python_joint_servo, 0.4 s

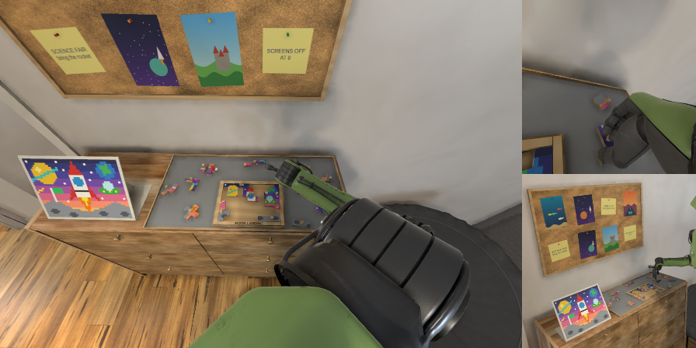R joints -11 41 111 -97 91, 363 -457 62, 1 -6 -100, 16 -99 6, 18, tips 15 30 124, 24 63 125, 7 63 125, -10 40 66. Torso joints 911. Base. Head -40 52. Camera 107 -48 709, 47 -39 -79, -64 -77 0
arm.servo_j([-0.197, 0.723, 1.943, -1.688, 1.582])
arm.gripper.move(0.018)
arm.move_thumb(0.015, 0.030, 0.124)
arm.move_index(0.024, 0.063, 0.125)
arm.move_middle(0.007, 0.063, 0.125)
arm.move_ring(-0.010, 0.040, 0.066)
torso.move(0.911)
base.move(0.000, 0.000, 0.000)
head.move(-0.696, 0.908)

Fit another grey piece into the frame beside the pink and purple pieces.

arm.servo_j([0.140, 0.682, 1.532, -1.830, 1.702])
arm.gripper.move(0.017)
arm.move_index(0.024, 0.064, 0.125)
